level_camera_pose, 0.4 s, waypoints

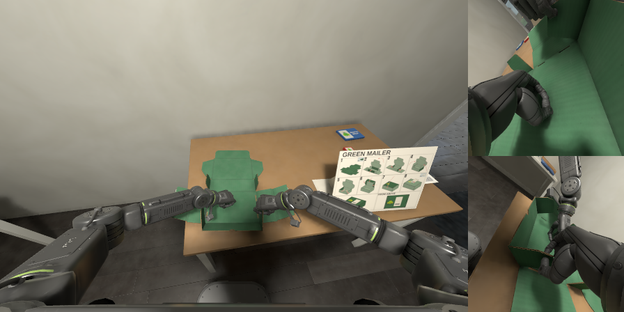R 111 640 271, -11 99 2, -97 -11 22, 0, tips 13 29 90, 17 41 90, 5 38 53, -8 33 49, -18 34 43. L -23 712 338, 13 99 6, -90 14 -42, 0, tips 14 -34 88, 16 -42 90, 5 -38 53, -9 -36 47, -18 -35 43. Base. Head 0 47. Camera 710, 0 73 68, 100 0 0
R528660318489599502403489522000t500500500i500500500m500500500r500500500l500500500 L494678335513599506410514458000t500500500i500500500m500500500r500500500l500500500 B500500500 E500500

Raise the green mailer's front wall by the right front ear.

R528665327491600501402491518000t504521487i504484486r500501499l500501499 L494680334513599506410514458000t503483489i504516488
